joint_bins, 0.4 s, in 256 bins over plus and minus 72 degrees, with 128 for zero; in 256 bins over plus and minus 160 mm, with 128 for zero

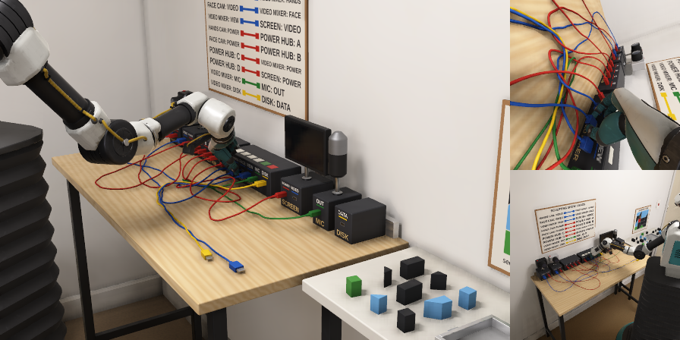R joints 34 8 65 29 -58 -76, 649 -265 45, 42 -27 -86, 54 84 0, 6, tips 16 32 124, 15 62 125, 6 45 63, -10 43 56, -22 41 51. Torso joints 415. Base. Camera -801 -1184 600, 82 48 -31, 50 -87 -3

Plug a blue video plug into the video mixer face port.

129 129 128 132 127 124 0 129 140 121 130 115 121 128 128 128 128 128 128 128 128 128 128 128 128 128
